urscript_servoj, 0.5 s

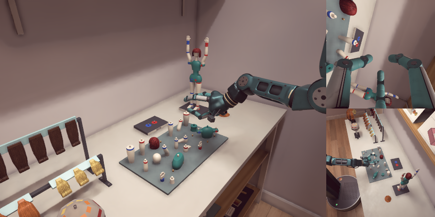R joints 4 -11 97 31 -57 -32, 500 83 207, 90 40 -18, 25 -13 96, 43, tips 0 -30 153, 26 15 153, -26 15 153. Torso joints 837. Base. Camera -140 657 596, 74 -51 -44, -57 -82 -2
servoj([0.0784, -0.1847, 1.6888, 0.5381, -0.9970, -0.5512])
rq_move(180)
set_thumb([0.000, -0.030, 0.153])
set_index([0.026, 0.015, 0.153])
set_middle([-0.026, 0.015, 0.153])
set_torso([0.837])
set_base([0.000, 0.000, 0.0000])

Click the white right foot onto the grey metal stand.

servoj([0.0849, -0.1843, 1.6876, 0.5422, -0.9994, -0.5592])
rq_move(178)
set_index([0.026, 0.016, 0.153])
set_middle([-0.026, 0.016, 0.153])
set_base([0.014, 0.001, 0.1767])
